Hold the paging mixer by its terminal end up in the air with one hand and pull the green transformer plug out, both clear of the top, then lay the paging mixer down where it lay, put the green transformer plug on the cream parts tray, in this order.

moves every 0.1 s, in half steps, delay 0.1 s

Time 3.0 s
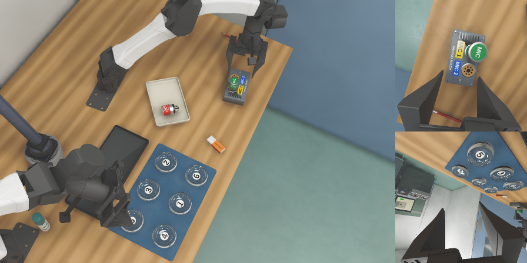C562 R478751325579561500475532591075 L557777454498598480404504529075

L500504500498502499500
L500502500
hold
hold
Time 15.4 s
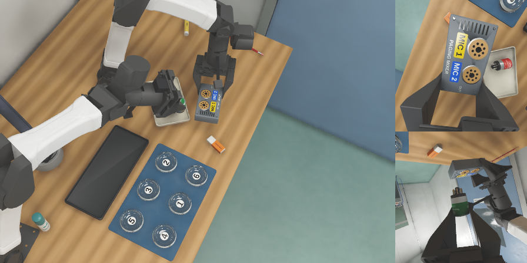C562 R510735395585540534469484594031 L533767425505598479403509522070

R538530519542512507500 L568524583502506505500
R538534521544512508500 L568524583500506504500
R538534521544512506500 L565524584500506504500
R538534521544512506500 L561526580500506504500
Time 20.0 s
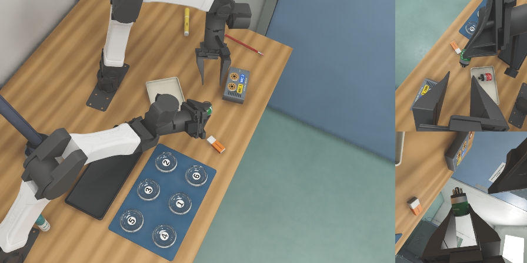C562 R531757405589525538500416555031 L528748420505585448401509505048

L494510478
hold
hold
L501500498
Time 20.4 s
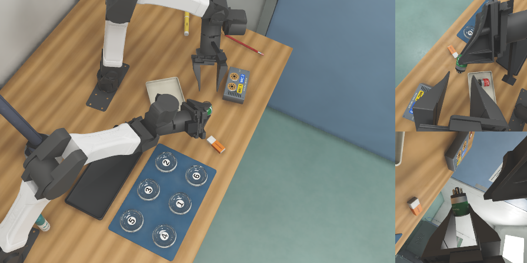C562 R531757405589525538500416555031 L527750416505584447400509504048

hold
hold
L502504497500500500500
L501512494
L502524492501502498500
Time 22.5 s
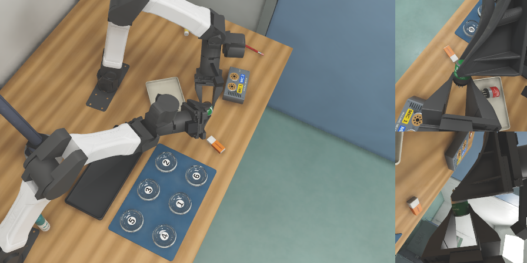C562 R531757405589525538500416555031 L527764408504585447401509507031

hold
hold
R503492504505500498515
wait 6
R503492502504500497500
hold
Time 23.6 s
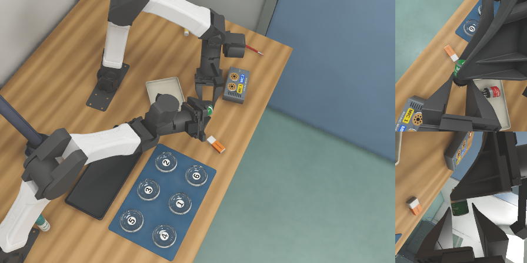C562 R531757405589524538500416554046 L527764409504585448401510507031

R501496503
R497496501
R495494497
R482492492503502499500
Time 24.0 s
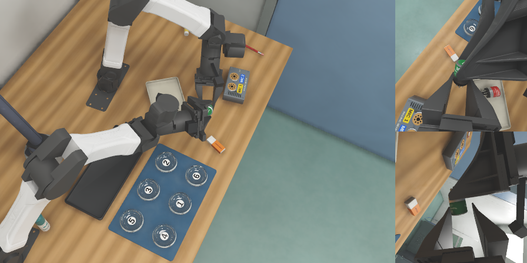C562 R531756405589523539499415553046 L528764409504585448401510507031

R467484486
R450480475 L502500501500500500500
R435478469 L498500503501502498500
R425478458 L492500507504508497500
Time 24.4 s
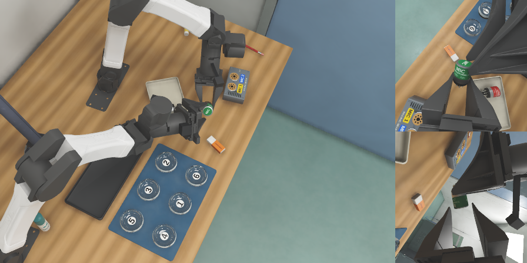C562 R524755402590523538499415553046 L528765409504585448401510507031

R416480449 L486500513506516494500
R423486448 L478500520509524491500
R439490457 L471502527513530489500
R460492473 L465506531516534488500
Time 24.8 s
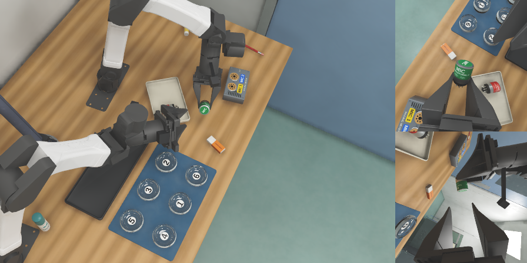C562 R511752394590523538499415553046 L525765411502587451402512516031

L462508531517536489500
L462508531517538491500
L462508531517538491500
L462506531517538489500
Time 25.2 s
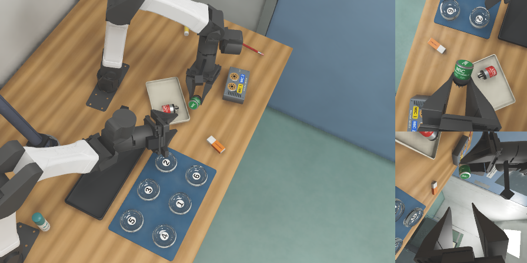C562 R506752391589523538499415553046 L519767417498592461409515539031

L462506531517538489500
L463508534517538489500
L464508532516536488500
L464508532516538488500
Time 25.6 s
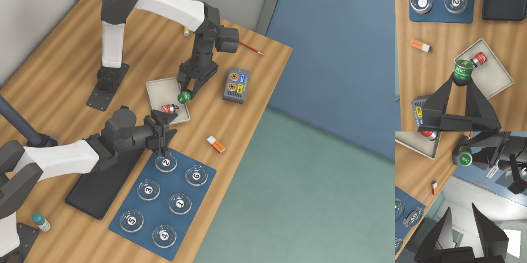C562 R506752391589523538499415553046 L512768423497596472423515561031

L468508533517538486500
L470508534518538487500
L470506534518536487500
L467508534518538487500
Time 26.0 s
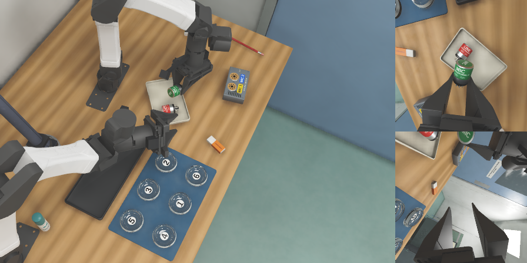C562 R506752391589523538499415553046 L506770429499599483440513579031

L467508534517538489500
L468508533517536489500
L469508531516534488500
L474506527513530489500
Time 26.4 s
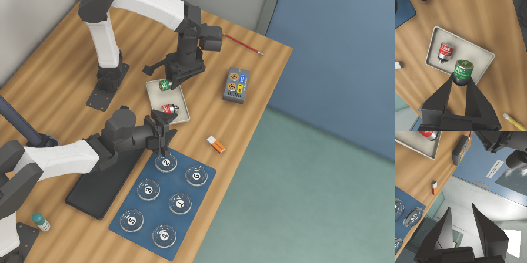C562 R506752391589523538499415553046 L500771435503600494461506592031

L482506520511524492500
L490504510507514495500
L495502504
hold
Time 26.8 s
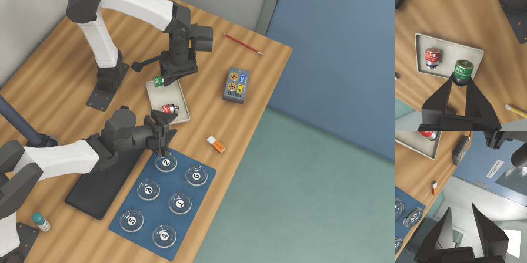C562 R506752391589523538499415553046 L496772439508600501476501597031

L502500501500502500500
hold
hold
L502508501
L506518501502502501500
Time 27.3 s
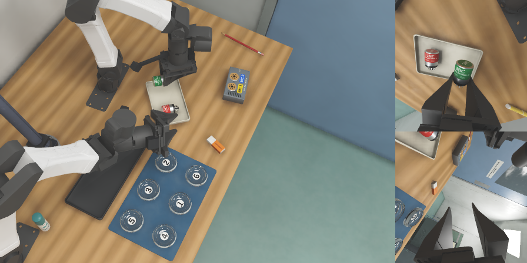C562 R506752391589523538499415553046 L496772439508600501476501597031

L509532500503504502500
L512544502
L511548501503502502500
L508544502
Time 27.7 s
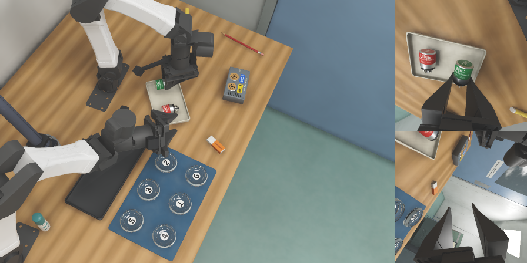C562 R506752391589523538499415553046 L498778439508600502478500597031

L505536503502502501500
L503526502
L502518501
L500512500
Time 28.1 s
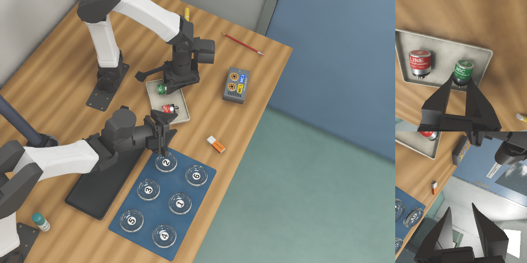C562 R506752391589523538499415553046 L499784439507600503478499598031

hold
hold
L500502500
L500498500500500500515
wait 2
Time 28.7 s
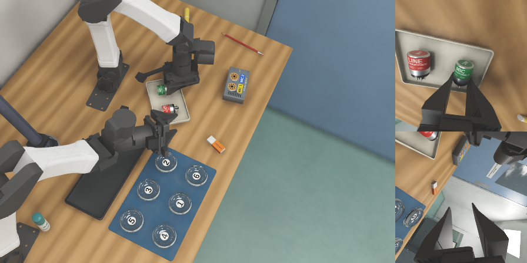C562 R506752391589523538499415553046 L499785439507600503478499598033

hold
L501498498
L501492498
L500486500
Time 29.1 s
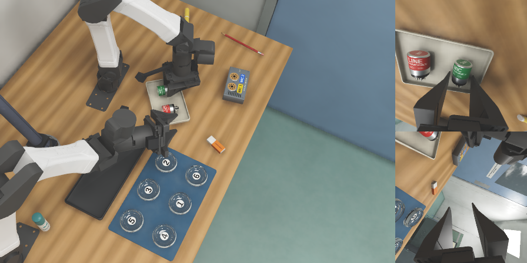C562 R506752391589523538499415553046 L499785439507600503479499598046

L500472500
L498460499
L498448499
L498442499
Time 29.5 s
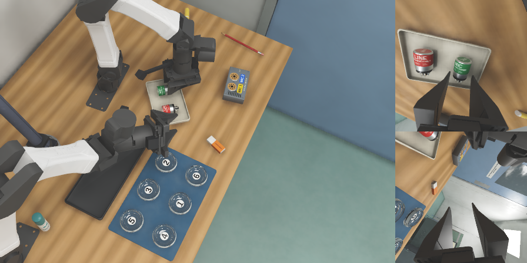C562 R506752391589523538499415553046 L499781439507600503479499598046

L504436497498500495500
L510432499498500487500
L517428498498500478500
L523430496498500474500
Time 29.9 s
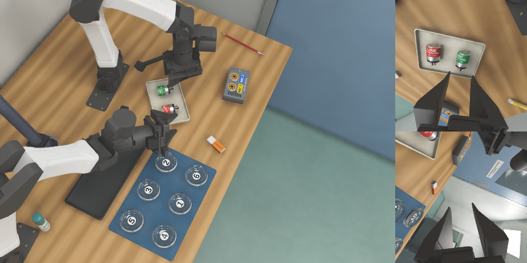C562 R506752391589523538499415553046 L500767439513599502478500598046

L520444497496500477500
L514462499497500485500
L508480498499500490500
L503490499
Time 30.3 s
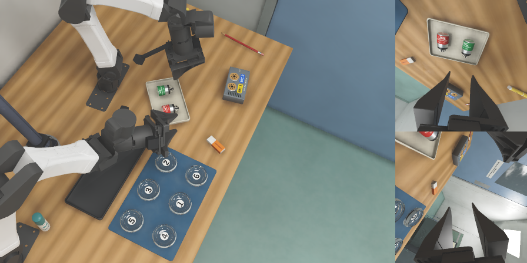C562 R506752391589523538499415553046 L504759439525597501479504598046

hold
hold
hold
hold
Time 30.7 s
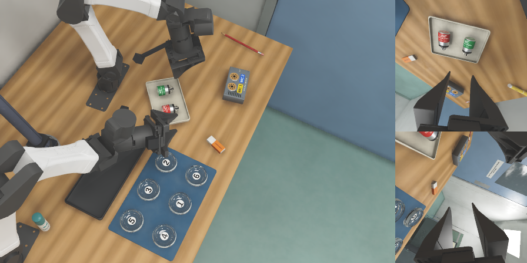C562 R506752391589523538499415553046 L504758439527596501479505598046

hold
hold
hold
hold
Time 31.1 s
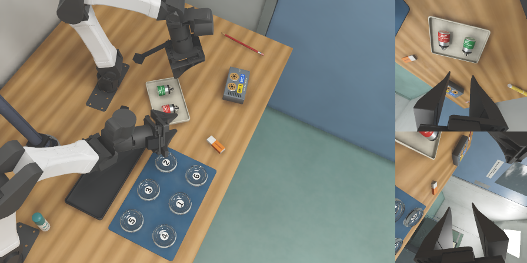C562 R506752391589523538499415553046 L504758439527596501479505598046

hold
hold
hold
hold
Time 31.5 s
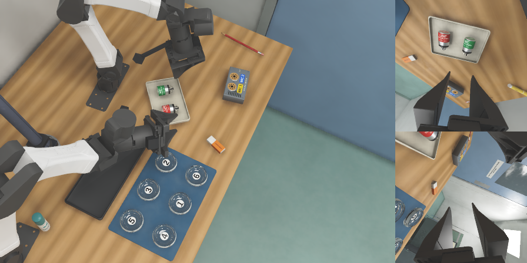C562 R506752391589523538499415553046 L504758439527596501479505598046

done
